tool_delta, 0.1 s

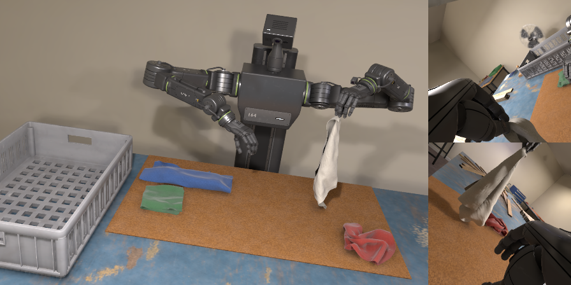R 182 649 1380, 26 95 -16, 81 -30 -50, 41, tips 12 13 105, 18 66 105, 3 66 105, -11 66 102, -23 68 92. L 460 461 1333, -34 90 -26, 72 43 55, 0, tips 12 -36 105, 16 -47 105, 3 -47 106, -11 -40 102, -23 -41 92. Base. Camera 807, 4 41 91, 99 -10 0

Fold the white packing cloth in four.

R500500500500500500501t500500500i500501500m501501500 L502485485507499499500t503478490i500511495m501508496r500500500l500500501
